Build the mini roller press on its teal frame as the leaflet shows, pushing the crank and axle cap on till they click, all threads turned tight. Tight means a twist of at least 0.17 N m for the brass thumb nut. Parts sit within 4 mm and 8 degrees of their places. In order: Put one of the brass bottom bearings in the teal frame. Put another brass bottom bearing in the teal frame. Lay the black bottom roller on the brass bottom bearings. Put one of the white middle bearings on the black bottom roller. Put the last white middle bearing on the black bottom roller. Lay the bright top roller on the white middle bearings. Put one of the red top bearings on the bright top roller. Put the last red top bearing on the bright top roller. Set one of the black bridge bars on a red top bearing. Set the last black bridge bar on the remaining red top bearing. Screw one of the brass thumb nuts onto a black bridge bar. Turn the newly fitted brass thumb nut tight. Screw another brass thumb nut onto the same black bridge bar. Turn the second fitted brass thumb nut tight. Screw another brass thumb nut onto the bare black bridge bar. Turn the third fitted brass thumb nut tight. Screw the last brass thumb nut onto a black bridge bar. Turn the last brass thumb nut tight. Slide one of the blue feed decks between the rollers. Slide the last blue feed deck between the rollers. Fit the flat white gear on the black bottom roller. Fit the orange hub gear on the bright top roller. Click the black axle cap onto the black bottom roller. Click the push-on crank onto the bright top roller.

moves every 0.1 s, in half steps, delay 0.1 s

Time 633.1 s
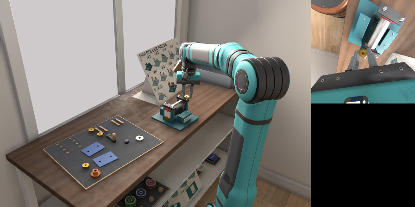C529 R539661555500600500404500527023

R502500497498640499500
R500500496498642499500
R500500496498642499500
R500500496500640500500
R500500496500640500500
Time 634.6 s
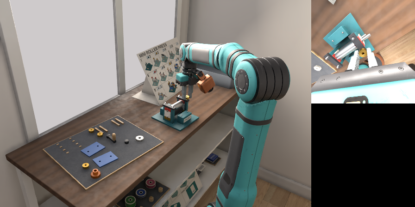C529 R539661555500600500589500546023

R501500498500500500506
hold
hold
R502498497500492500500
R502498497500454500500
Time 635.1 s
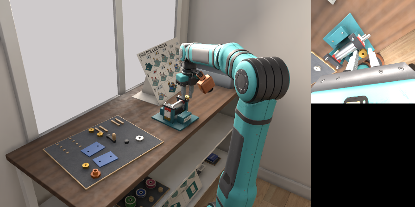C529 R539662555500600500589500546029

R502498497500410500500
R499496497500376500500
R499496497500362500500
R499496497500360500500
R502498497500360500500
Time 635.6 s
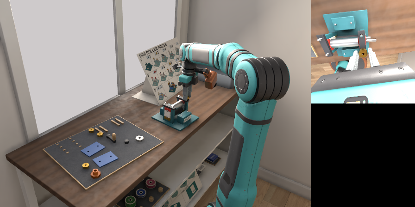C529 R539662555500600500536500593029

R502498497500360500500
R501498498500360500500
R501498498499360502500
R501498498499360502500
R502498497501360503500
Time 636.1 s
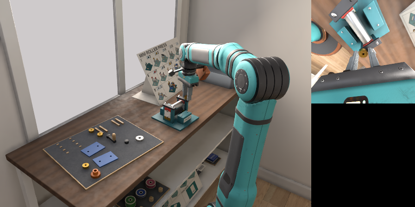C529 R539662555501600499445501584029

R502496497502360501500
R502496497502360501500
R501496498500360500500
R501498498499360502500
R501498498499360502500
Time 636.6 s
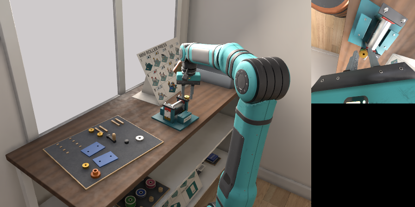C529 R539662555501600500400501495029

R501498498499360502500
R501498498500360500500
R501498498500360500500
R501498498499360502500
R501496498499360502500
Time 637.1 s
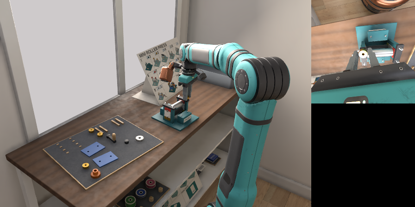C529 R539662555501600500455501411029

R501496498499362502500
R499498497500362500500
R500498496500360500500
R502498497498360499500
R501496498498368499500
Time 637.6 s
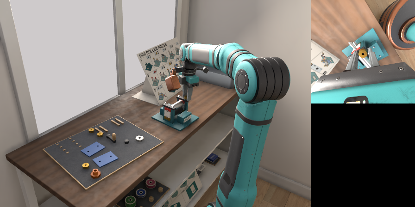C529 R539662555500600500554500416029

R501498498500406500500
hold
R502498497500484500500
R501496498500498500483
hold
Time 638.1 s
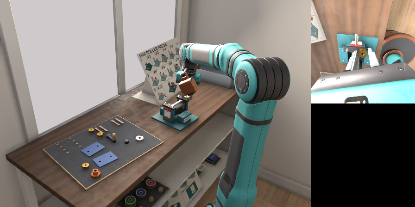C529 R539662555500600500593500464029

hold
hold
R502498497500508500500
R502498497500546500500
R502498497500592500500
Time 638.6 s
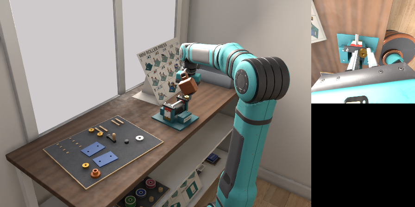C529 R539662555500600500592500461024

R502498497500624500500
R502498497500638500500
R502498497500640500500
R502498497500642500500
R502498497500642500500
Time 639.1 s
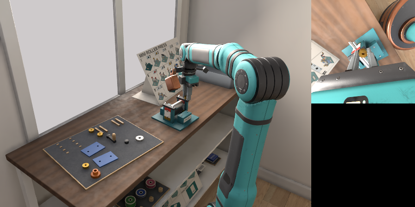C529 R539662555500600500536500407024

R502498497500642500500
R502498497500642500500
R502498497500642500500
R502498497500642500500
R502498497500640500500
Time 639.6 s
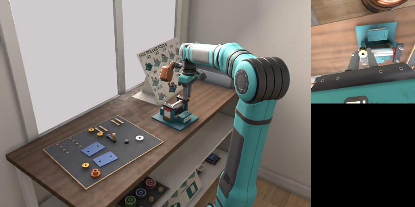C529 R539662555500600500437500423024

R502498497500640500500
R502498497500640500500
R502498497500642500500
R502498497500642500500
R502496497500642500500
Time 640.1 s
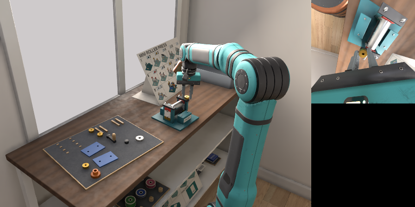C529 R539662555500600500403500526024

R502496497500642500500
R502496497500642500500
R502496497498640499500
R502496497498640499500
R502496497498640499500
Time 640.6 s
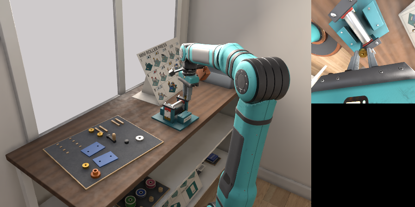C529 R539662555500600500474500597024

R502496497500640500500
R502496497498640499500
R502496497498640499500
R502496497498632499500
R502496497500594500500
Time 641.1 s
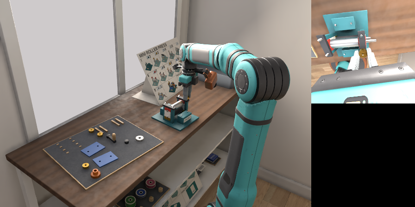C529 R539662555500600500563500578024

R502496497500550500500
hold
hold
hold
R502496497500498500510
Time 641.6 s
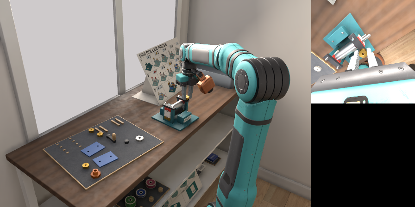C529 R539662555500600500589500545024

R502496497500498500506
hold
hold
R501498498498492499500
R501498498500454500500
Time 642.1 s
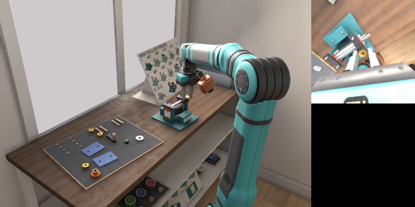C529 R539662555500600500589500546030

R501498498500410500500
R499498497500376500500
R499498497500364500500
R501498498500360500500
R502498497500360500500
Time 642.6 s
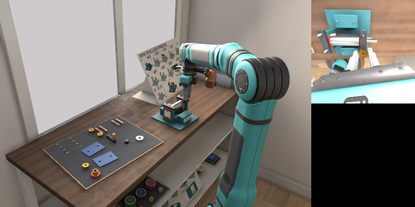C529 R539662555500600500536500593030

R502496497500360500500
R502496497500360500500
R501496498502360501500
R501498498502360501500
R499498497501360503500
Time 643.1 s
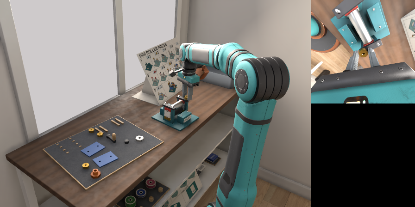C529 R539662555501600500429501571030

R501498498500360500500
R501498498500360500500
R501498498500360500500
R502498497499360502500
R502496497499360502500
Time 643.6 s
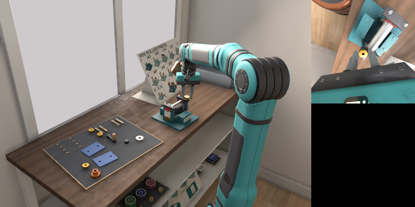C529 R539662555501600500403501474030

R502496497499360502500
R501496498499360502500
R501498498500360500500
R501498498500360500500
R501498498500360500500
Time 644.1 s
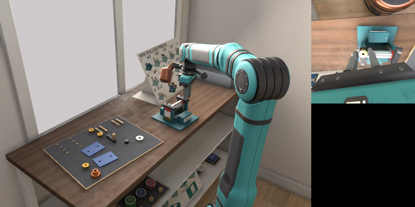C529 R539662555501600500464500407030

R501498498499360502500
R501498498497360501500
R501498498498360499500
R499498497500360500500
R499498497500368500500
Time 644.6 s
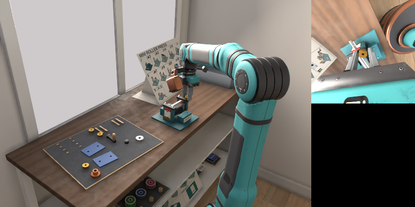C529 R539662555500600500571500429030

R502496497500408500500
R501496498500452500500
hold
R501498498500498500483
hold
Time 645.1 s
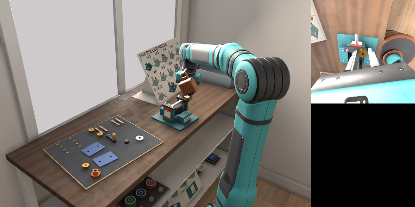C529 R539662555500600500593500464030

hold
R502498497
R502498497500508500500
R502498497500546500500
R502498497500590500500
R502498497500624500500
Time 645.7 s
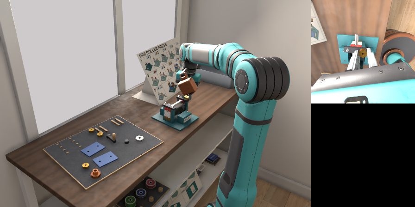C529 R539662555500600500590500457024

R502498497500638500500
R502498497500642500500
R502498497500642500500
R502498497500642500500
R502498497500642500500
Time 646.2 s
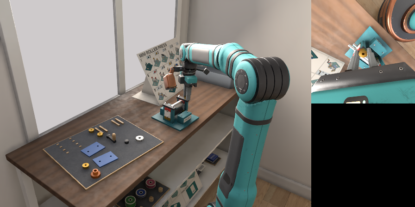C529 R539662555500600500515500401024

R502498497500642500500
R502498497500642500500
R502498497500640500500
R502498497500640500500
R502498497500642500500
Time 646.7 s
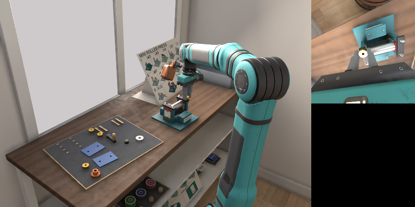C529 R539662555500600500422500437024

R502498497500642500500
R502498497500642500500
R502498497500642500500
R502498497501642498500
R502498497501642498500
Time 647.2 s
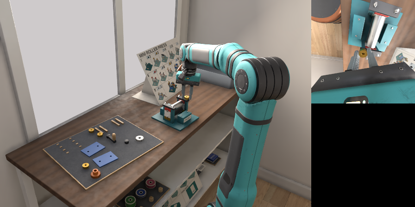C529 R539662555500600500411500545024

R502498497501642498500
R502498497500640500500
R502498497500640500500
R502498497500640500500
R502498497498642499500
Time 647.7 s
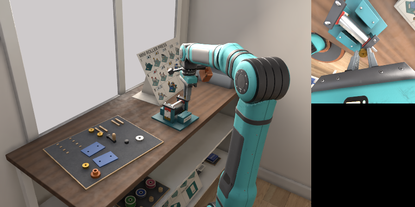C529 R539662555500600500484500599024

R502498497498642499500
R502498497500642500500
R502498497500634500500
R502498497500594500500
R502498497498550499500
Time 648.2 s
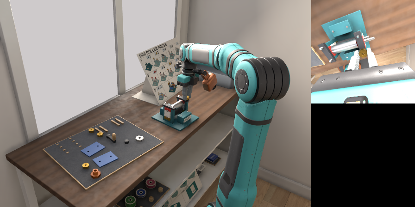C529 R539662555500600500577500564024

hold
hold
hold
R502498497500500500510
R502498497500500500505
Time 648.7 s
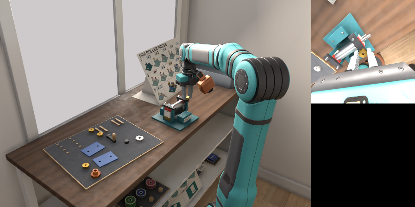C529 R539662555500600500589500545024

hold
hold
R501496498500492500500
R501496498500454500500
R501496498500408500500
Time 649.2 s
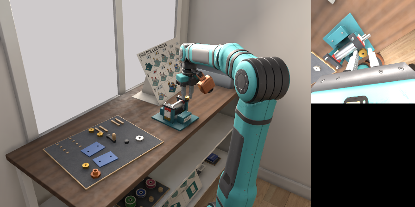C529 R539662555500600500589500546029

R501498498500376500500
R500498496500364500500
R500498496500360500500
R500498496500360500500
R501498498500360500500
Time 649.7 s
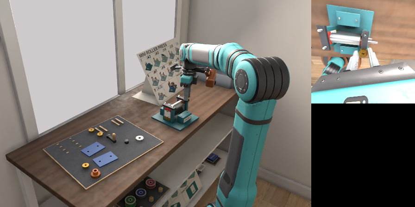C529 R539662555500600499526500597029

R501498498502360501500
R501496498502360501500
R502496497502360501500
R501496498500360500500
R501498498500360500500
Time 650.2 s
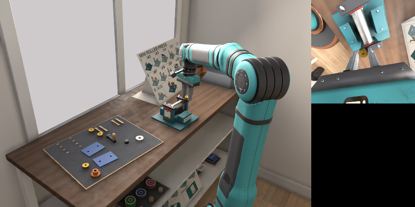C529 R539662555501600500422500563029

R501498498499360502500
R502498497499360502500
R502498497499360502500
R501498498500360500500
R501498498500360500500
